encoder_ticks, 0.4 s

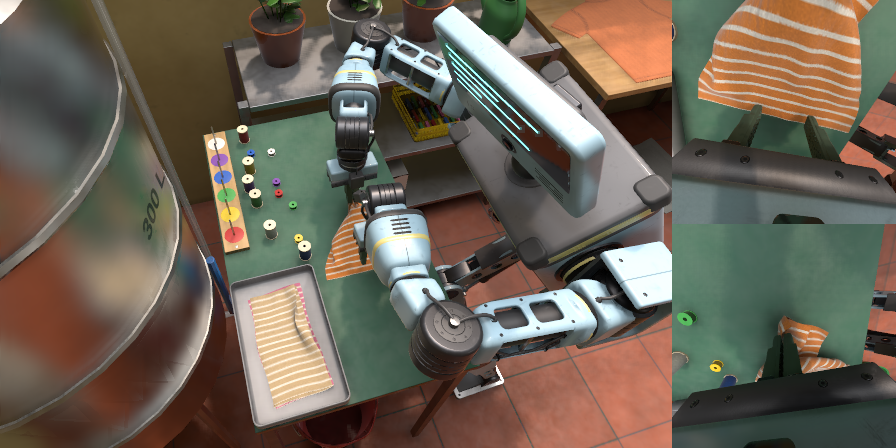R joints 135 57 -96 128 -82 85 -20, 414 -220 57, 0 6 -100, -100 -1 0, 2. L joints 133 5 -96 104 97 -82 10, 400 -55 36, 0 0 -100, -100 -4 0, 60. Torso joints 298. Base. Camera 647 459 983, -15 -54 -82, -96 27 0
3582,2693,955,3504,1115,3020,1824,2,3561,2106,951,3230,3157,1111,2160,60,298,0,0,2048

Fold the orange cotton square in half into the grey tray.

3567,2718,961,3505,1122,2994,1799,4,3542,2077,940,3201,3139,1119,2140,60,298,0,0,2048
